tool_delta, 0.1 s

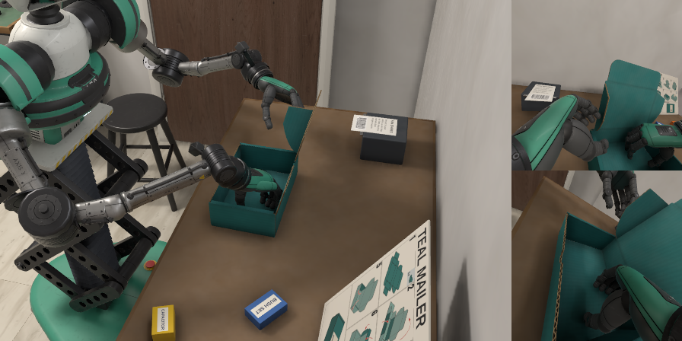R -20 843 913, 0 100 0, 73 0 69, 50, tips 15 15 125, 21 79 126, 4 80 125, -12 79 122, -27 82 109. L 46 723 1080, -7 54 -84, -97 17 19, 40, tips 15 -19 124, 21 -75 125, 4 -75 125, -13 -75 122, -27 -77 109. Base. Camera 861, -1 63 78, 100 2 0

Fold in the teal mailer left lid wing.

R503495497502501500503t501499500i500499500m500500500r500499500l500499500 L497504491492493506508t500505500i500495500m500496500r500495500l499496500
